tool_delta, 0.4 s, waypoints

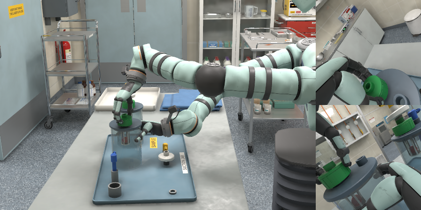R -107 513 1287, -75 20 -63, -64 0 77, 81, tips 13 -9 104, 18 96 100, 3 95 103. L -115 444 1267, -1 100 0, 53 1 85, 41, tips 13 -13 104, 17 -66 105, 4 -67 105. Base. Camera 620, -1 30 95, 100 2 0

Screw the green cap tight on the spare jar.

R500500500500500500496t500516503i499493502m500489502 L499499502499500585483t501478496i500513498m500508499 B500500500
